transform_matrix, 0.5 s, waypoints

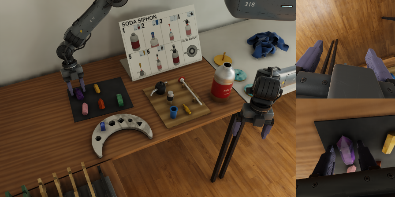R 171 -789 808, 25 16 -96, -53 84 0, 47. L 448 -43 939, 12 -3 -99, -1 -100 3, 94. Base. Camera 1109 -351 1781, -69 -7 -72, -10 99 0
right matrix: -0.807 -0.535 0.250 0.171 -0.511 0.845 0.157 -0.789 -0.296 -0.001 -0.955 0.808; gripper: 0.047
left matrix: 0.993 -0.009 0.117 0.448 -0.006 -1.000 -0.027 -0.043 0.117 0.026 -0.993 0.939; gripper: 0.094
base: 0.000 0.000 0.000

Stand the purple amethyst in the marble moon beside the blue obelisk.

right matrix: -0.804 -0.542 0.243 0.171 -0.519 0.840 0.157 -0.789 -0.289 0.000 -0.957 0.800; gripper: 0.017
left matrix: 0.994 -0.008 0.111 0.448 -0.005 -1.000 -0.027 -0.043 0.111 0.027 -0.993 0.939
